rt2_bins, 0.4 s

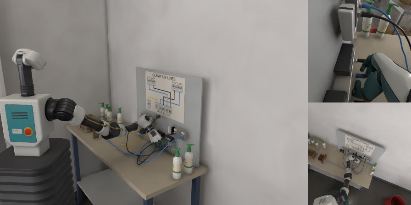R 429 -688 63, 28 -41 -86, -91 -41 -10, 14, tips 18 26 107, 17 67 108, 6 44 74, -10 40 66, -22 40 58. Base. Camera -1201 -728 809, 96 6 -26, 6 -100 0

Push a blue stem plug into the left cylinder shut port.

0 121 138 148 128 128 128 217 128 128 128 128 128 128 128 128 128 128 128 128 128 128 129 128 128 128
